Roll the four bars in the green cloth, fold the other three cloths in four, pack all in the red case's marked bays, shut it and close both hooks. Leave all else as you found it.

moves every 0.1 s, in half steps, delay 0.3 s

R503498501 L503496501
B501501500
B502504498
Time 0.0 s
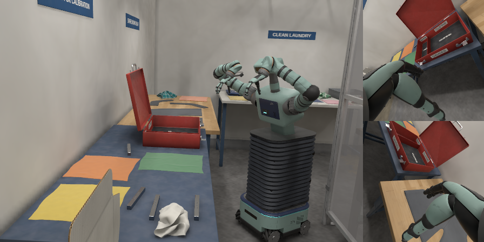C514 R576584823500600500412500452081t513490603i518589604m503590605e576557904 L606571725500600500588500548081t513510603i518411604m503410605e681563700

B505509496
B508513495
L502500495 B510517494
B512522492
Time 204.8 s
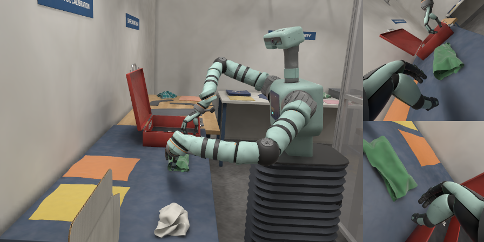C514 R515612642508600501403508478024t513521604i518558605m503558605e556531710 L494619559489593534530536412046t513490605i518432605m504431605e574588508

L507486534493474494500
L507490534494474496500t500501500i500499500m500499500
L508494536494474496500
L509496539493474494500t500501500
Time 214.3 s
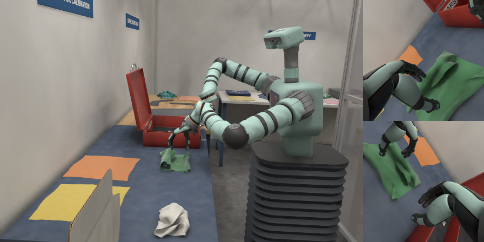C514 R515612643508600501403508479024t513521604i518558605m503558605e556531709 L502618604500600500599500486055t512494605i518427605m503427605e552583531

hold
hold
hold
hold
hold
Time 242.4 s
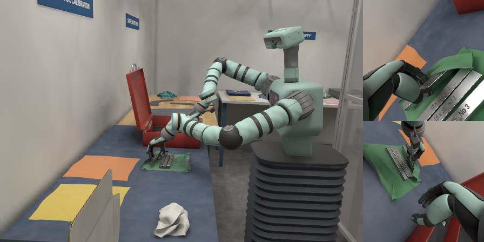C514 R515612643508600501403508478024t513521604i518558605m503558605e556531709 L476630602500600500598501481009t513470603i519449605m502448605e550587542

L506492500
hold
hold
hold
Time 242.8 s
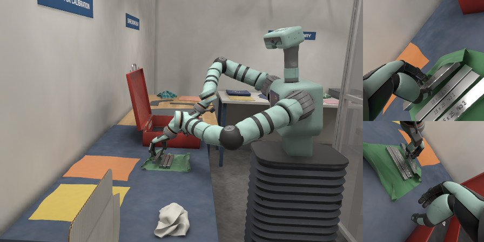C514 R515612643508600501403508479024t513521604i518558605m503558605e556531709 L478628601499600500599501487009t513470603i519449605m502448605e550586540

hold
hold
hold
hold
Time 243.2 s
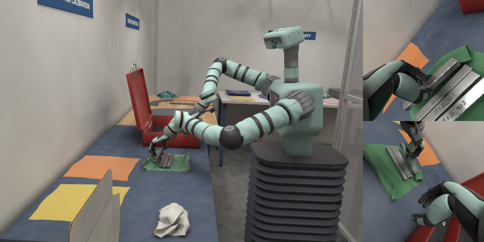C514 R515612643508600501403508478024t513521604i518558605m503558605e556531709 L478628601500600500599500487009t513470603i519449605m502448605e550586540

hold
L509492501500498500500
L517490500500496500500e499492496
L521488498500496500500
L522488500500496500500
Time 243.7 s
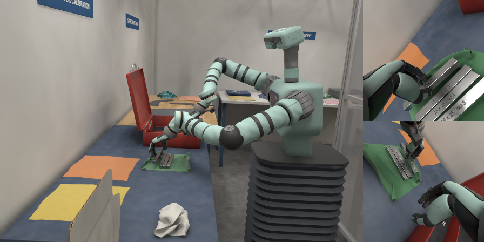C514 R515612643508600501403508478024t513521604i518558605m503558605e556531709 L478628601500600500599500487009t513470603i519449605m502448605e550586540

L522494500500496500500
L522496500500496500500
L520500501
L519500499499498498500
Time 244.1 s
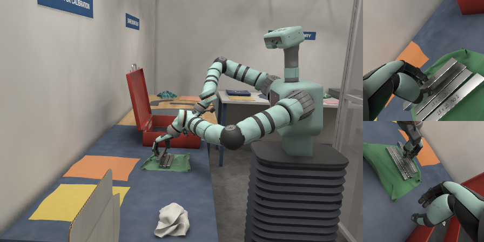C514 R515612643508600501403508479024t513521604i518558605m503558605e556530709 L482627601500600500599500490009t513470603i519449605m502448605e551585538

L517500500
L515498500500498500500
hold
L504496500
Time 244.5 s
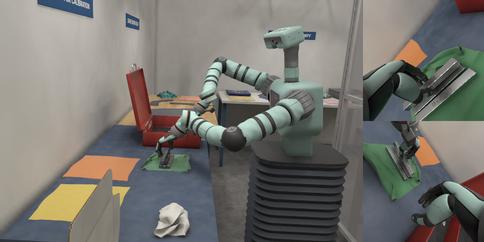C514 R515612643508600501403508478024t513521604i518558605m503558605e556530709 L486627601500600500600500492009t513470603i519449605m502448605e552586537

hold
hold
L503496503500498500500
L506498504
L506500504500498500500
